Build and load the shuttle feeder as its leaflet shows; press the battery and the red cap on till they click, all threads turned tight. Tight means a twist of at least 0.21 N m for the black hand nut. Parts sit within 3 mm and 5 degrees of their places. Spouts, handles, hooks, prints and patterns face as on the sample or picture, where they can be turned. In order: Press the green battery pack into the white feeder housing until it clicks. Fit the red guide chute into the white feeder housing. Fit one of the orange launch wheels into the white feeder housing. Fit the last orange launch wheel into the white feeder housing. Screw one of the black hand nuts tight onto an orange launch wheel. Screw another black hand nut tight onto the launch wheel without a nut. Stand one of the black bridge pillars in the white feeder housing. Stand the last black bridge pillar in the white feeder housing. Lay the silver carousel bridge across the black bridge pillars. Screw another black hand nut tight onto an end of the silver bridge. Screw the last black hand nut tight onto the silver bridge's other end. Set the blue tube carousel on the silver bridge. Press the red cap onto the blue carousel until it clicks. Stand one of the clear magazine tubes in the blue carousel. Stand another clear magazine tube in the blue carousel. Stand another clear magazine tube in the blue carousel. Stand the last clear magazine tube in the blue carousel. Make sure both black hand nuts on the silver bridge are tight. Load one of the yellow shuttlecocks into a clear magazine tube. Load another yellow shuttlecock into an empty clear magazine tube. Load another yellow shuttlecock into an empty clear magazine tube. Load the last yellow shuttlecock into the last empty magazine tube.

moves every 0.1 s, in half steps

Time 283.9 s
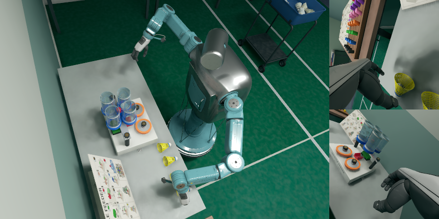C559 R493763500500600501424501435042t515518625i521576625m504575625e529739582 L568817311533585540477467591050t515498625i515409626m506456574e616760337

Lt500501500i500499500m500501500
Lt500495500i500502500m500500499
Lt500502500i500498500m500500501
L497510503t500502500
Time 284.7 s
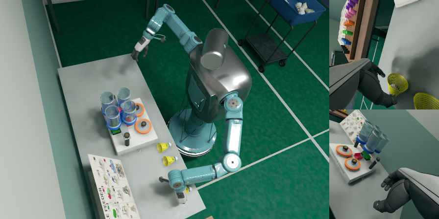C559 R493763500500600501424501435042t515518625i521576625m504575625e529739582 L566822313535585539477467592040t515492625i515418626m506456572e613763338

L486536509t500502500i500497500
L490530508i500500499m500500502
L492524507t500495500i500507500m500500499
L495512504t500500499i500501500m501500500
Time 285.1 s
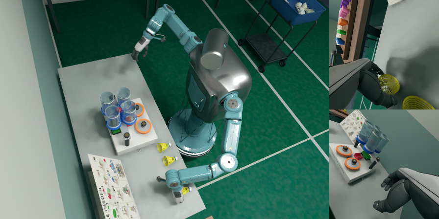C559 R493763500500600501424501435042t515518625i521576625m504575625e529739582 L564829315535585539478467592040t515492625i515418625m506456574e611766339

L498504501t500499499i500498500m500500501
Li500502500m500500501
Lt500496500i500505500
Lt500495500
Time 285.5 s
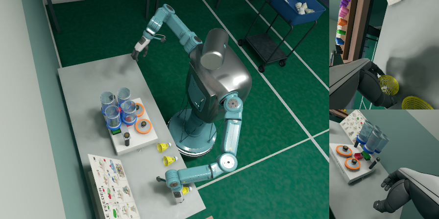C559 R493763500500600501424501435042t515518625i521576625m504575625e529739582 L564830315535585539478467592039t515491624i515419626m506456574e610766339

Lt500499500i500500499
Lt500496500i500504500m500500499
Lt501492500i501508500m500500497
hold
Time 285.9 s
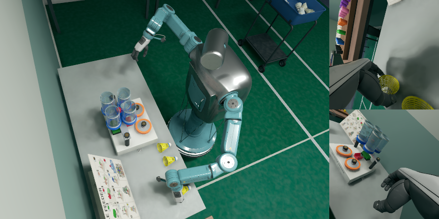C559 R493763500500600501424501435042t515518625i521576625m504575625e529739582 L564830315535585539478467592036t515490624i515420625m506456573e610766339

Lt501491500i501508499m500500497
Lt500491499i500508499m500500497
Lm500500497
Lm500500497
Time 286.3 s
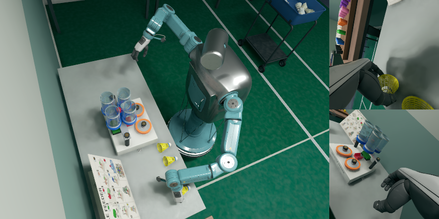C559 R493763500500600501424501435042t515518625i521576625m504575625e529739582 L564830315535585539478467592034t515488624i515422625m506456569e610766339

L500498500i501508499m500500497
L500484500
L500464500t500492500m500500497
L497436503499502504500
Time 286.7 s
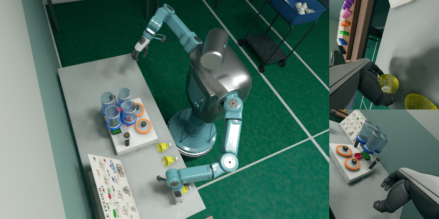C559 R493763500500600501424501435042t515518625i521576625m504575625e529739582 L564824315535585539478467592034t515488624i515422625m506456565e611765339

L492414507497504510500
L478404521493506515500m500499498e517462489
L463406534492508520500
L452412543491510522500
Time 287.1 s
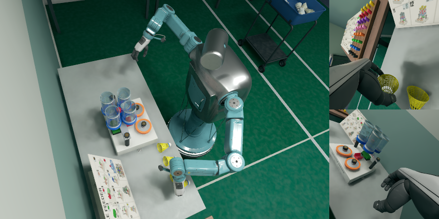C559 R493763500500600501424501435042t515518625i521576625m504575625e529739582 L557804320525591532487470595034t515488624i515422625m506455563e615758337

L447416547491510522500e489470498
L443420548494510524500e482458498
L442424551494510524500e477456500
L440426551494508525500e475458502
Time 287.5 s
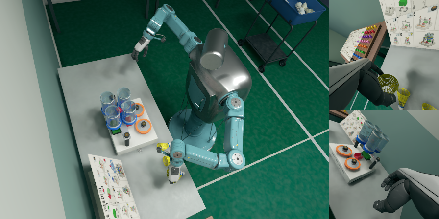C559 R493763500500600501424501435042t515518625i521576625m504575625e529739582 L544787330511596525499475597034t515488624i515422625m506455563e611750336

L438426552494508525500e474456505
L438428552496510525500e469462507
L438430552496510525500e469464509
L436434553496510525500e470462511
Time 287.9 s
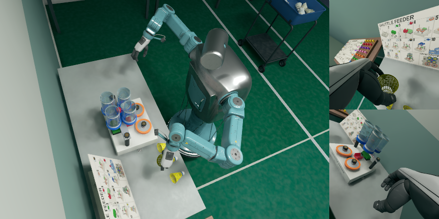C559 R493763500500600501424501435042t515518625i521576625m504575625e529739582 L530772341494598521510480597034t515488624i515422625m506455563e605741338

L437432555497510527500
L437434555497510527500
L434436553499510526500
L432436554499510526500
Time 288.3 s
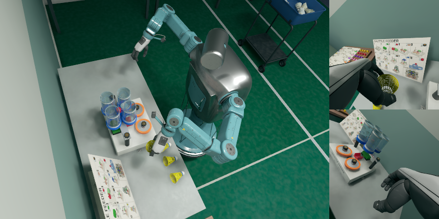C559 R493763500500600501424501435042t515518625i521576625m504575625e529739582 L515757353477595520521485597034t515488624i515422625m506455563e596735341

L435436555499510526500
L433440556499508526500e461478522
L433442556501508527500e459474528
L431442557501510527500
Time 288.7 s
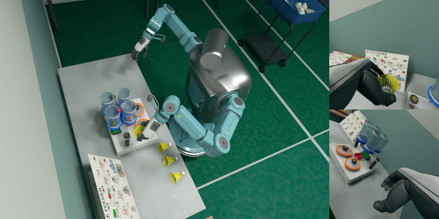C559 R493762500500600501424501435042t515518625i521576625m504575625e529739582 L500744365460589522530490595034t515488624i515422625m506455563e587730347

L431440557501510527500
L431448557503510526500
L427450558503510526500
L427452558503510526500
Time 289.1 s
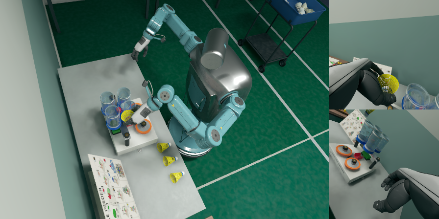C559 R493763500500600501424501436042t515518625i521576625m504575625e530738582 L484732378446580527539495592034t515488624i515422625m506455563e577727354

L427454558505510526500
L425466559505510526500
L429480557504508524500
L447502542505506519500
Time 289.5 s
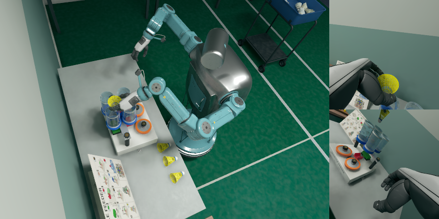C559 R493763500500600501424501436042t515518625i521576625m504575625e530738582 L470725389436570533545498589034t515488624i515422625m506455563e568727364

L468520524503504514500
L486520509503502508500
L497508503501502504500
hold
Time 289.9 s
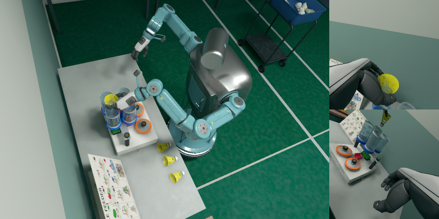C559 R493763500500600501424501435042t515518625i521576625m504575625e530738582 L465728393432564536547500588034t515488624i515422625m506455563e566731364

hold
L501508502497500497500
L499518504492500496500
L499522503
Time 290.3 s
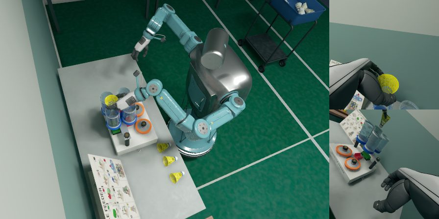C559 R493763500500600501424501435042t515518625i521576625m504575625e530738582 L465731393433567534547502588034t515488624i515422625m506455563e566731364

L500526500
L502538499
L500550500e504522488
L500556500e504522488
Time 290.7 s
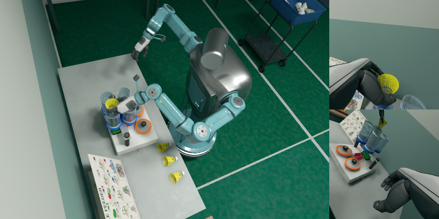C559 R493763500500600501424501435042t515518625i521576625m504575625e530739582 L465740393433567534547502588034t515488624i515422625m506455563e566735363

L500554500t501493500i501505500
L500542500t500498500i500502500
L500528500t500501500i500499500
Lt500502500i500499500
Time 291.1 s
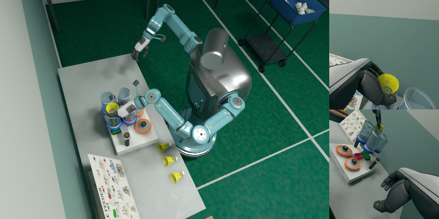C559 R493763500500600501424501435042t515518625i521576625m504575625e529739582 L465748393433566534547502588036t515489624i515421625m506455563e567740361

L500504500t500502500i500498500
Lt500502500i500498500
Lt500505500i500493500m500500502
Lt500509500i500489500m500501505
